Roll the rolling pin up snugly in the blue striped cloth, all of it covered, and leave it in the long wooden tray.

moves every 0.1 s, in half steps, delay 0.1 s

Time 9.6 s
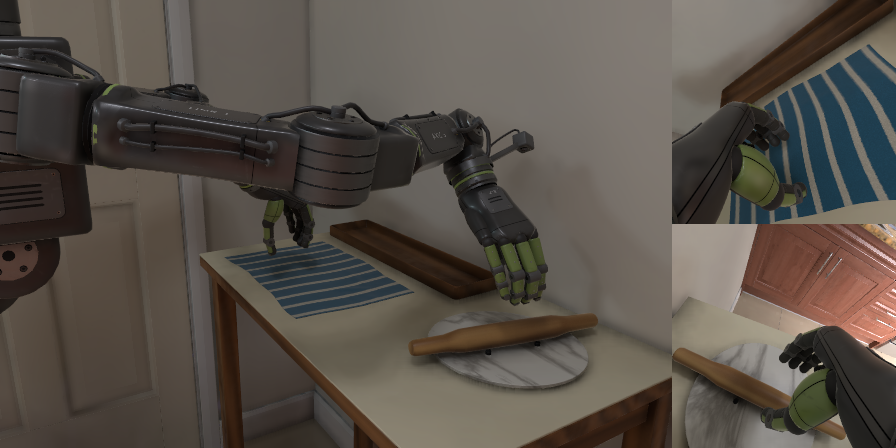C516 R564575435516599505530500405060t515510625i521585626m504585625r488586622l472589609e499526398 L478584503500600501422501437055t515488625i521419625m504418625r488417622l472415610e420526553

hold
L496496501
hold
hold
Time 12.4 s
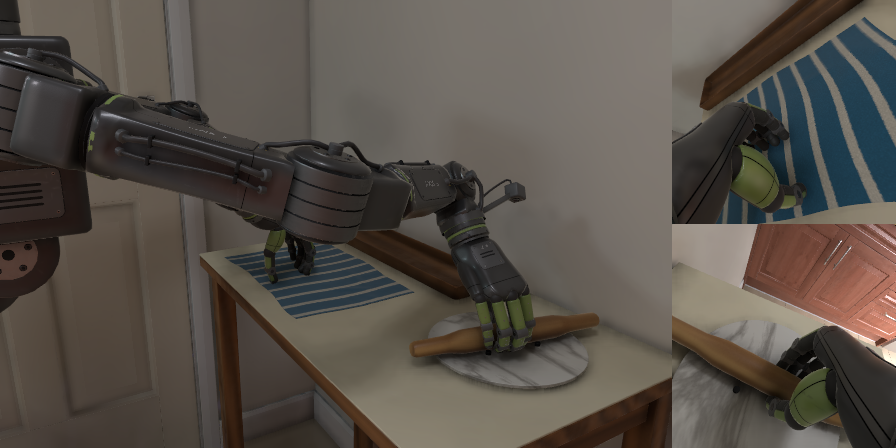C516 R562594433516599506532501405030t516524624i521569625m504569625r488568622l472568609e497535396 L478598503500600500423500437056t515489624i521418625m504418625r488417622l472415610e419534551

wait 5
Lt500501499
hold
hold
L498502500
L498506500
Lt500499500
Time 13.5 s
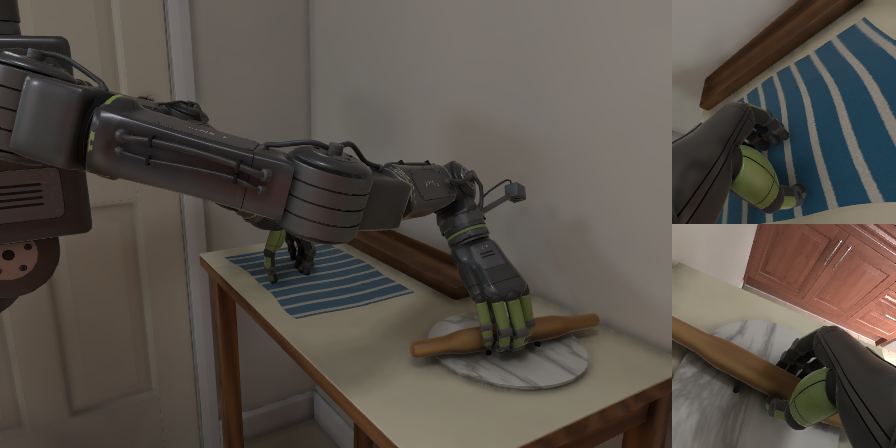C516 R562594433516599506531501405030t516524624i521569625m504569625r488569622l472568609e497535396 L478598503501600500423501437057t515489624i521418625m504418625r488417622l472415610e419534551

R500498500 Lt500499501
R500498500
Lt500499501
R498494500 L496506499
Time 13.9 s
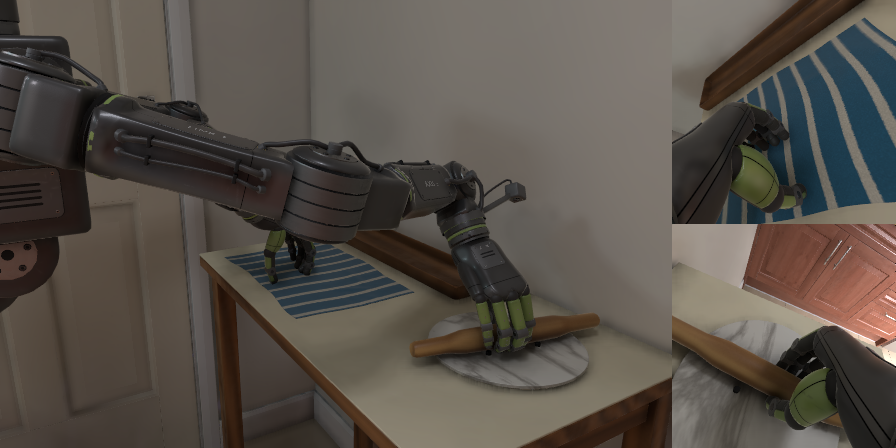C516 R562594432516599506532501405030t516524624i521569625m504569625r488569622l472568609e497535396 L478598503501600500423501437057t515489624i521418625m504418625r488417622l472415610e419534551

R498474500 L488504496
R496452501 L481504493t501499500
R489438508500494500500 L473504488
R477438517500486500500e507470483 L466504485m500501501
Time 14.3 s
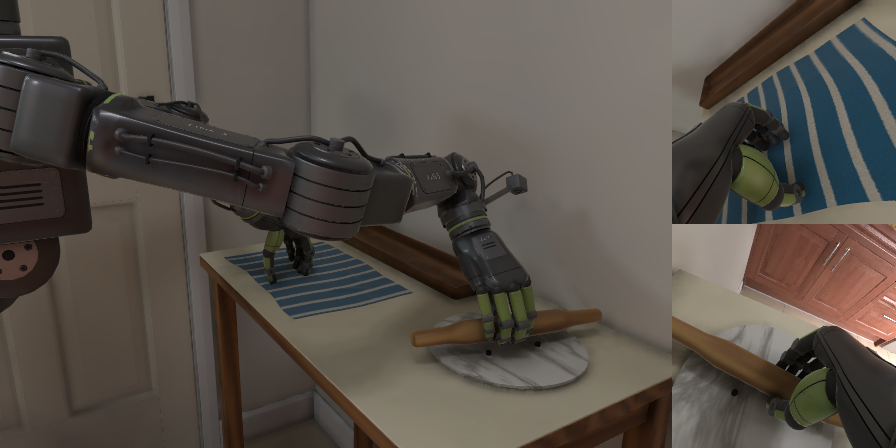C516 R562588433516599506532500405030t516524624i521569626m504569625r488569622l472568609e498532394 L476598502500600500422500437054t515487624i521418625m504417625r488417622l472415610e419534551

R459456534500476500500 L466504483t500502500
R445480547500468500500 L470502486
R440496552500464500500 L479484491t500502500
R440498550500464498500t499513497i499492498m500497499r500498499l501499500 L488464500500500500500t500502500
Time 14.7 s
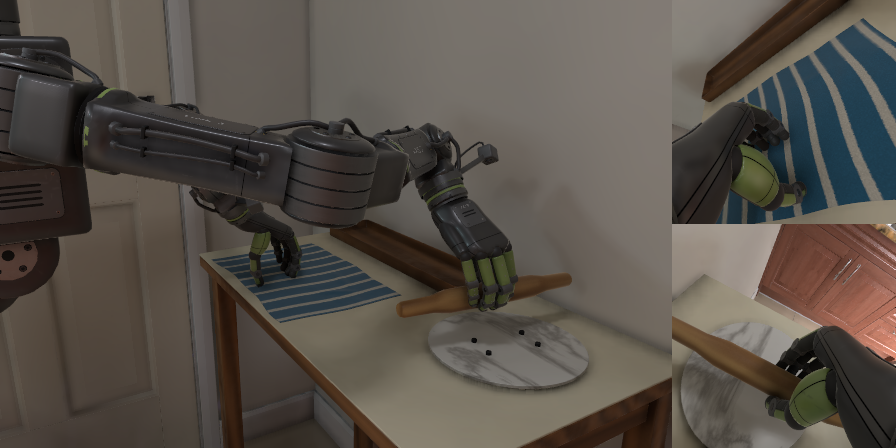C516 R552581441515599509550501413030t516524624i521569626m504569625r488569622l472568609e498530390 L470598498501600500422501437055t515488624i521418625m504417626r488417622l472415610e419535551

R438500552500464500500 L486448516500498500500t500501500m500500499
R438500552500462500500e500502500 L475446533500496500500t500499500m500501499r500505500l500504500
R438500552500462500500e501498504 L460456553500492500500t500494500i500503500m500502499r500504500
R440500552500464500500e501500508 L447466571500490500500t500495500i500505500m500505500r500504500l500502499
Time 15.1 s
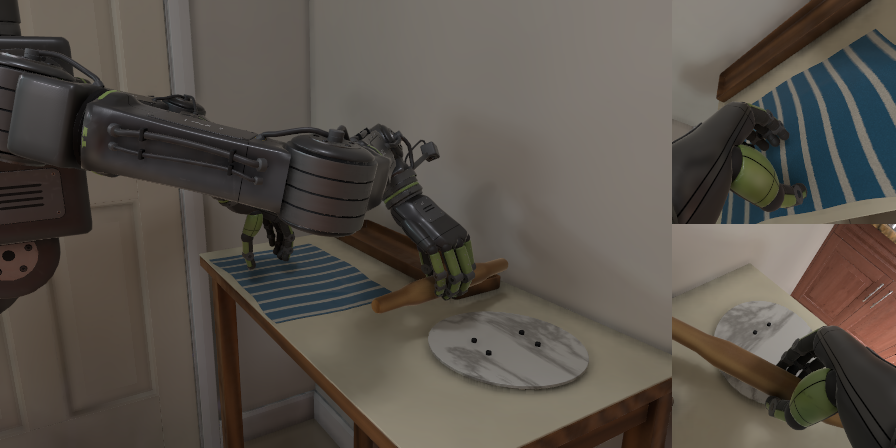C516 R540581452512598512572500431030t516524624i520569625m504569625r487568621l473568609e498531390 L467588503501600500424501435055t515488624i521418625m504419625r488419622l472418610e413529557

R440500554500464500500 L442472579500490500500t500499500i500501500m500501500r500502500l500502499
R440500552500464500500 L442474579500490500500t500494500i500503500m500502500r500504500l500504500
R440500550502464500500 L442474579500490500500t500499500i500501500
R440500550502462500500 L444472579500490500500t500494499i500504500m500502500r500504500l500504500
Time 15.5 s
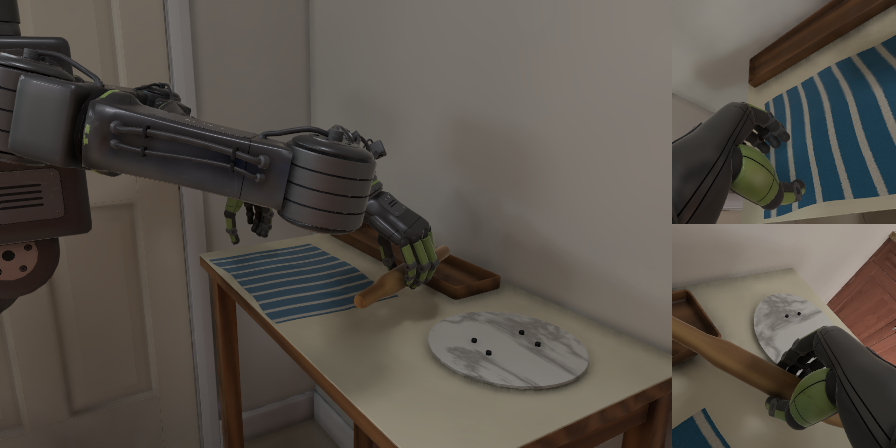C516 R527582464508599515588500453030t516524624i520569625m504569625r487568621l473568609e498532393 L454582520501600500429501429047t515483624i521422625m504421625r488423622l472422609e393523569

R440500550500462500500r501500500l499500500e501500522 L444472579500488500500t500497500i500505500m500505500r500503500
R440500550500464500500e501500524 L444474577500488500500
R442500552500464500500e500500526 L448474569502490500500i500501500m500501500
R442502550500464500500e500502526 L455478560502492500500t500493499i500503500m500501500r500503500l500503500
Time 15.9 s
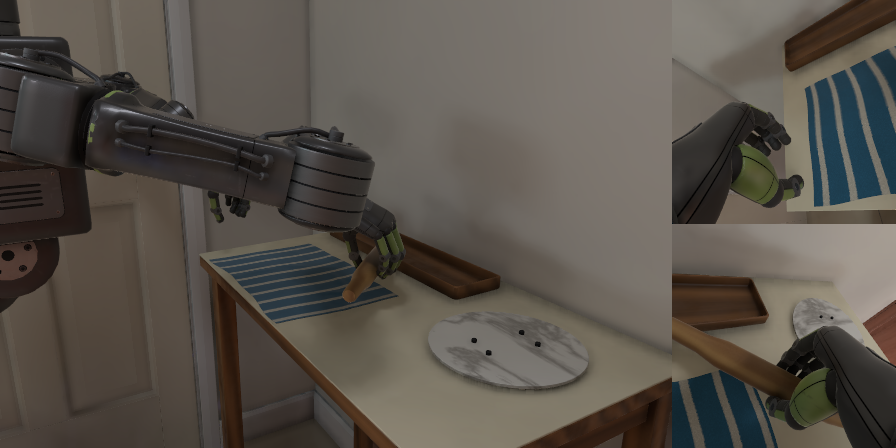C516 R515583474504599517597500477030t515524624i520569625m504569625r488569621l472568609e498532396 L444577536501600500435501424039t515479624i521427625m504426625r488426622l472425609e375519573

R440500550502464500500e500500526 L467484544500494500500t500499500i500501500
R441500548502464500500 L480490525500496502500t500494499i500504500m500503500l500502500
R442500550500462500500 L493492509t499500500i500501500m500501500
R442502550500462500500 L498496502t500494499i500504499m500501500
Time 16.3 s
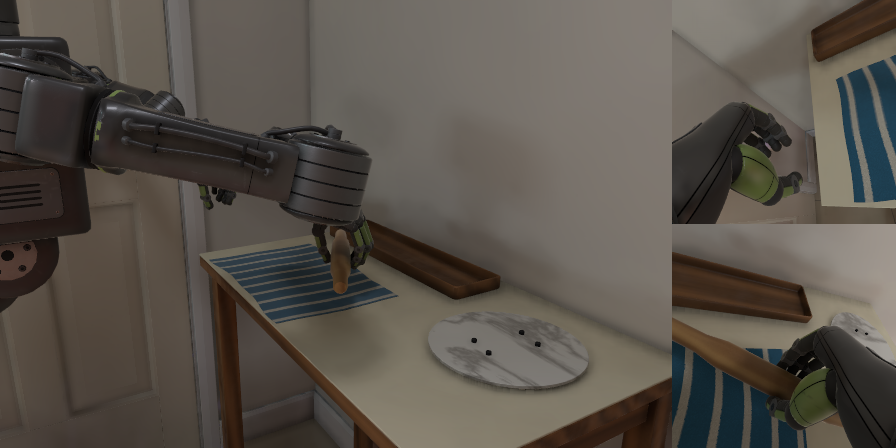C516 R502583486500598517600500504030t515524624i520569625m504569625r488569621l472568609e498532403 L436573546501600500438501421034t515476624i521429625m504427625r488429622l472427609e360516573

R442502548502464500500 Lt500500501i500501500
R442500548502464500500e495498534 Lt500496500i500503500m500502500
R445500547500466500500e495496536 Lt500504501i500498501
R452498541500470500500e495496534
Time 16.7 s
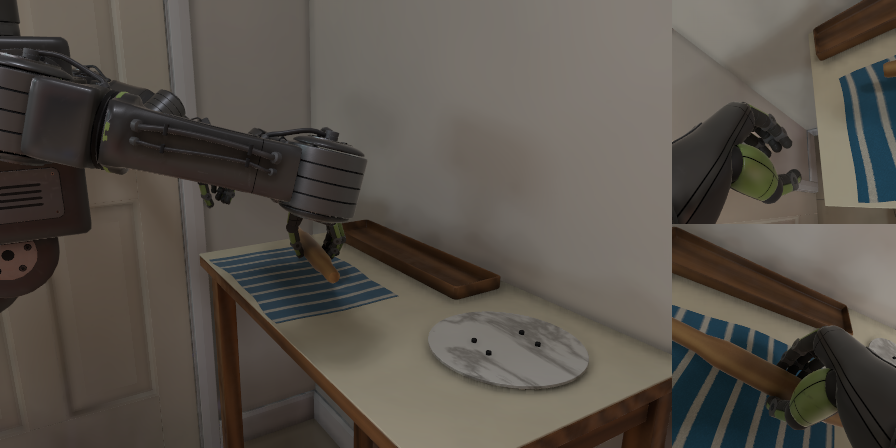C516 R489585498495599516595500532030t515524624i520569625m504569625r488569621l472568609e497533410 L436573547500600500439500421029t515473624i521431625m504428625r488429622l472427609e359516573

R463500529502478500500
R480498515502486500500
R491496505
hold
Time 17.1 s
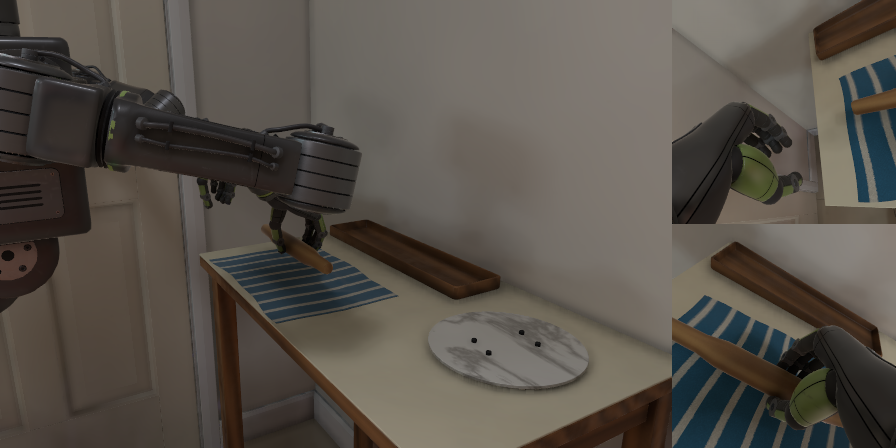C516 R481585505492599515587500549030t515524624i520569625m504569625r488569621l472568609e496533416 L436573547500600500439500421032t515476625i521430626m504429625r488429622l472427609e360516573

hold
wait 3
R501498496 L501498496
L501498494
R501498496t501513497m500497498r499500500l501499500
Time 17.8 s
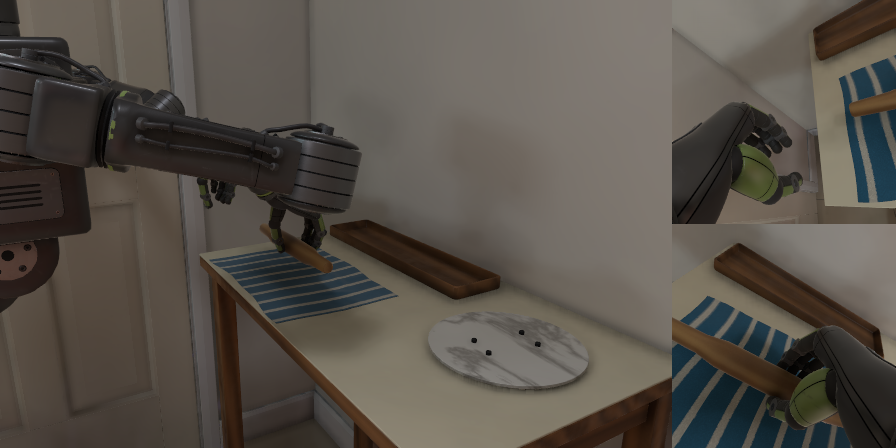C516 R481585505492598515587500549030t515524624i520569625m504569625r488569621l472568609e496533416 L436573547500600500439500421032t515476625i521430626m504429625r488429622l472427609e360516573

hold
hold
R503516496r500499500
R505532497500498500500
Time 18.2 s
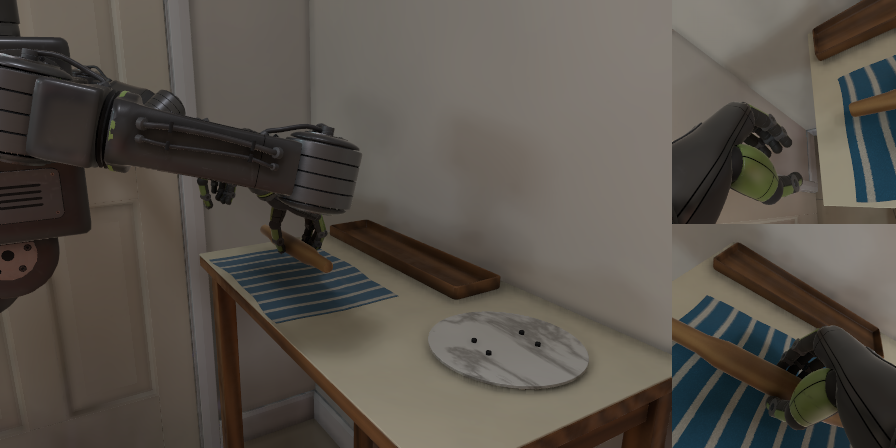C516 R481585505492598515587500549030t515524624i520569625m504569624r487569621l473568609e495534415 L436573546500600500439500421032t515476625i521430626m504429625r488429622l472427609e360516573

R505538495
R505532497r500498500l499500500
R503524496
R500518498t500510498i500494498m500498499r500499500
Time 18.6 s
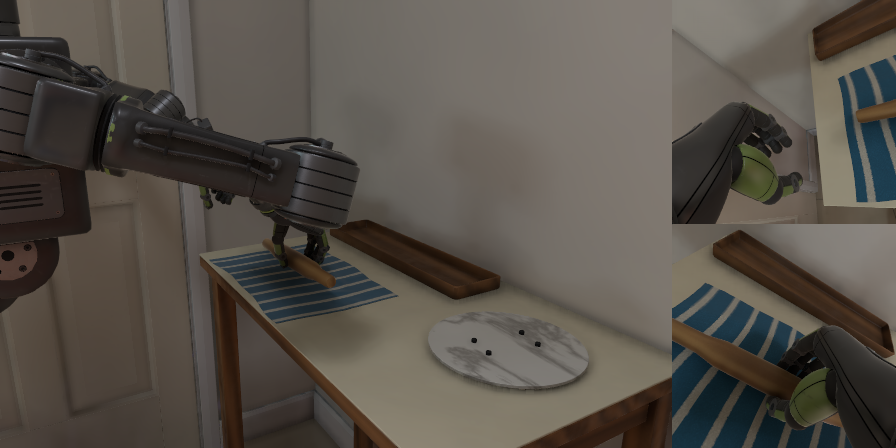C516 R483594505492599515587500549030t515524624i520569625m504569624r487568622l472568609e494538414 L436573546500600500439500421032t515476625i521430626m504429625r488429622l472427609e360516573

R498510498t500503500i500498500m500499500
Rt500499500i500501500m500501500r500502500l501501500
Rt500498500i500502500m500502500r500503500l501502500
hold
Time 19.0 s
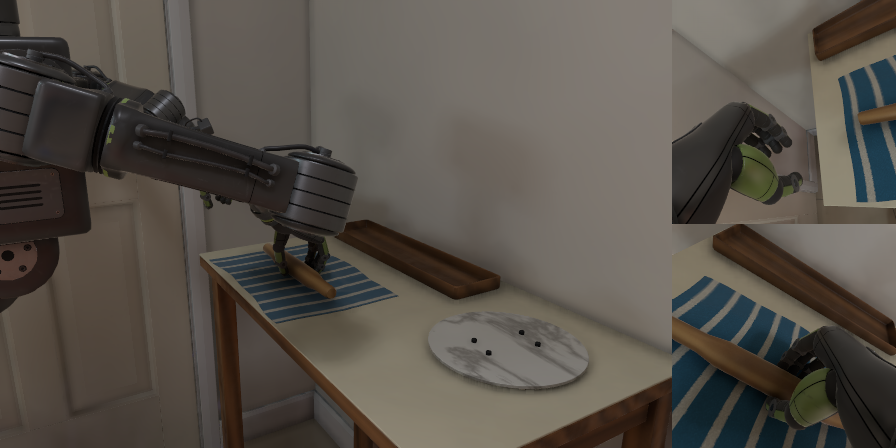C516 R483596504492599515587500550033t515522624i520570626m504570624r487569622l473569609e494539414 L436573546500600500439500421032t515476625i521430626m504429625r488429622l472427609e360516573

hold
Rt500498500i500503500m500502500r500503500l500503500
hold
Rt500498500i500503500m500502500r500504500l500507500
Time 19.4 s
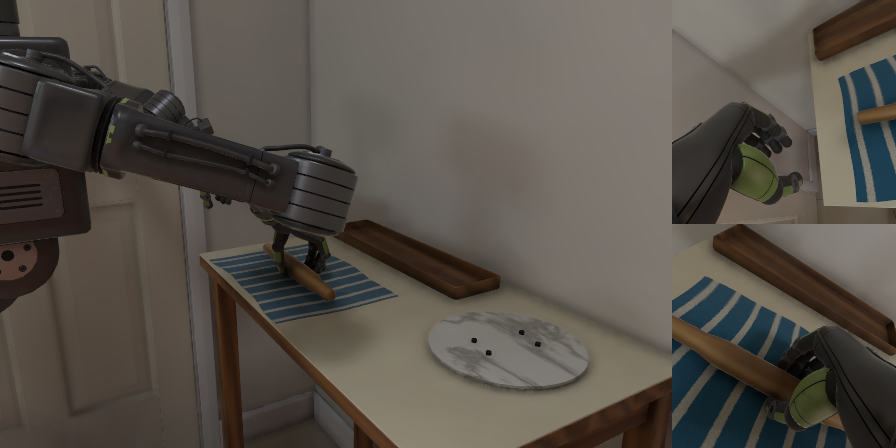C516 R483596504492599515587500550036t515521624i520572625m504572624r487572622l473571609e494539414 L436573546500600500439500421032t515476625i521430626m504429625r488429622l472427609e360516573

Rm500502501
Rt500496500i500504500m500504501r500504500l499507500
Ri501503500m500504501
hold
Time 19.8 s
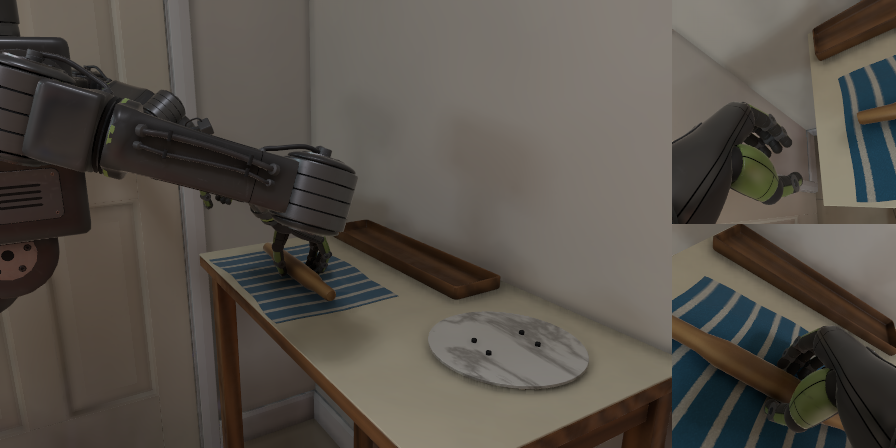C516 R483596504492599515587500550042t515518624i520576625m504575625r487576622l473579609e494539414 L436573546500600500439500421032t515476625i521430626m504429625r488429622l472427609e360516573

hold
Rm500501500
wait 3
R500476498e506480503
R501456496 L501500496
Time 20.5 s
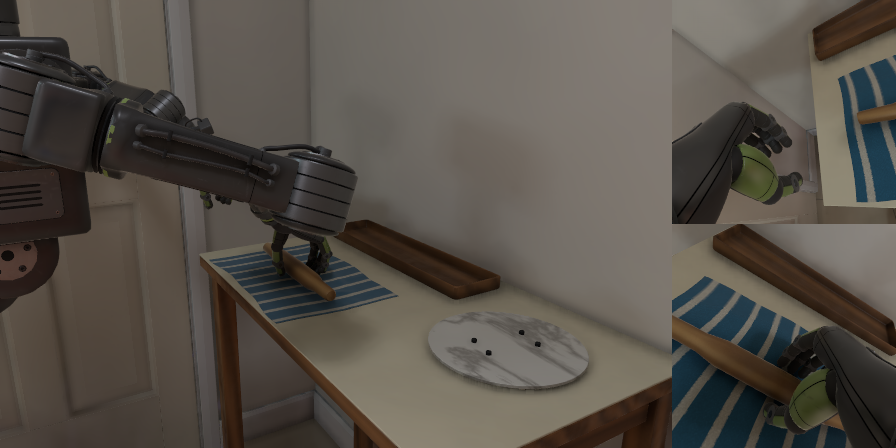C516 R483596504492599515587500550046t515516624i521577625m504577625r487577622l472580609e494539414 L436573546500600500439500421032t515476625i521430626m504429625r488429622l472427609e360516573

R499448482498504500500 L502506484
R498454461496510499500r500498500l500497500 L506516471
R497474435492520497500t500505500i500498500m500499500 L512526459
R499498411488526496500i500495500m500495500r500496500l500496500 L515532450
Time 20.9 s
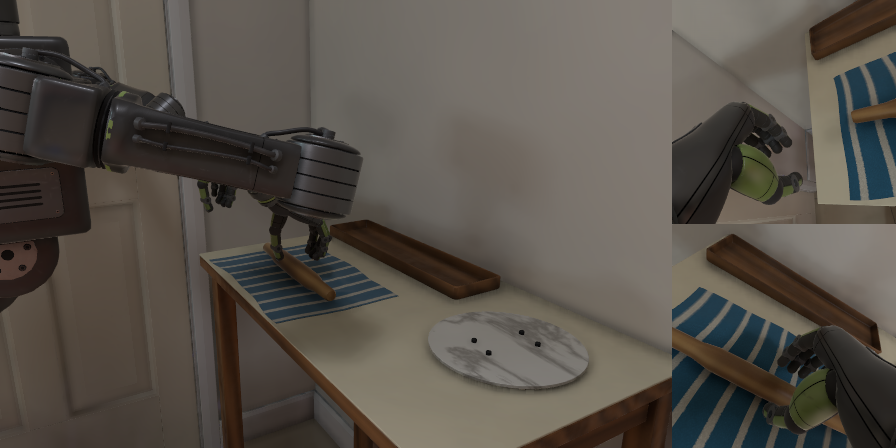C516 R482585499493599514590500545046t515516624i521577625m504577625r487577622l472579609e497533411 L437576542501600500439501421032t515476625i521430626m504429625r488429622l472427609e367518573

R496510400486528496500i500498500m500498500l500497500e505502462 L518536442
R497512398486530496500i500497500m500497500e503502464 L519538440
R496510404488528496500t500504500i500498500e499508465 L517538442
R496508415488526496500t500503500i500496500m500496500r500497500l500497500e501506468 L516534448
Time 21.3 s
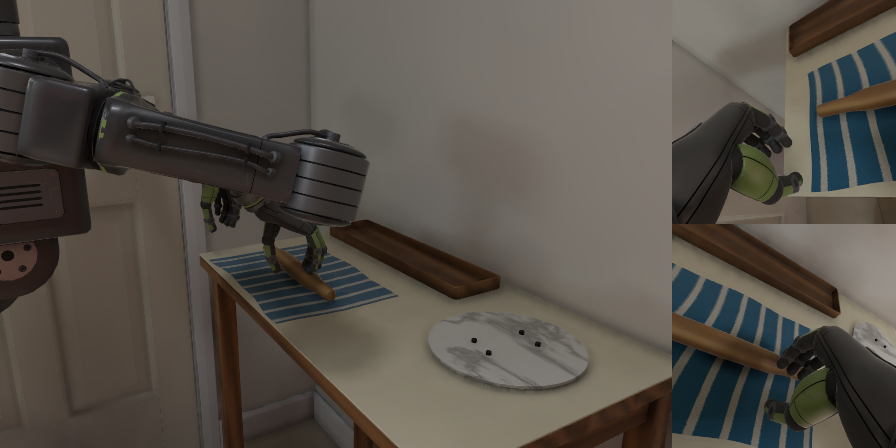C516 R482587480498600507596500527039t515521624i521574625m504574625r487574622l472576609e497534404 L441583532500600500439501421032t515476625i521430626m504429625r488429622l472427609e379524572

R497506435490520497500t500503500i500498500m500499500e499506476 L512524461500498500500
R498504457494512497500t500501500i500498500m500498500 L508514475
R497504479496506499500t500504499i500498499 L502506486
Rt500499500i500499500
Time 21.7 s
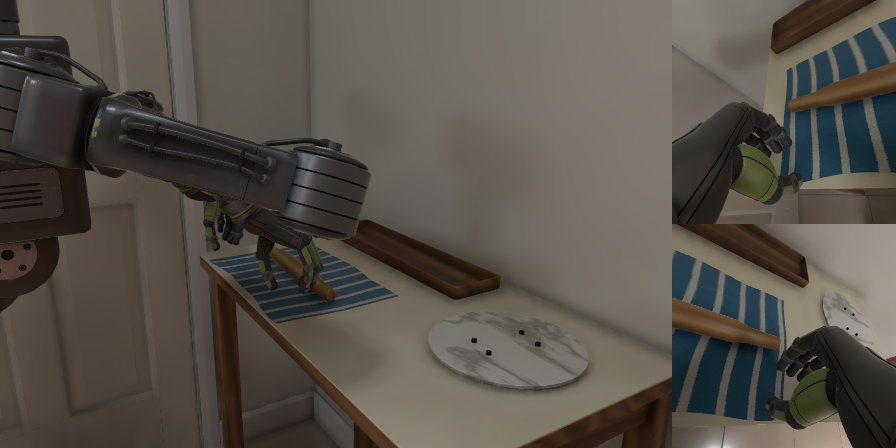C516 R482588466501600501599499512033t515524624i521571625m504572625r487571622l472573609e497535398 L444589523500600500439501421032t515476625i521430626m504429625r488429622l472427609e391529568

R498498498t500499500m500499500
hold
R498500498 L500500500
R494512497 L502510500
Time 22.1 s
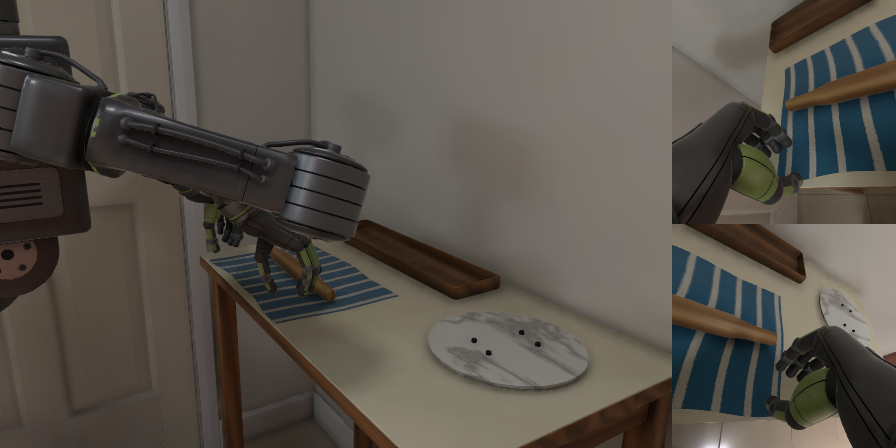C516 R481589465501600500599499511031t515524624i521570625m504570625r487571622l472573609e497536398 L444590523500600500439501421032t515476625i521430626m504429625r488429622l472427609e391530568

R490524497 L504522503
R490526497 L504526503
R493524495 L502522502502502500500
R496520497 L500516500
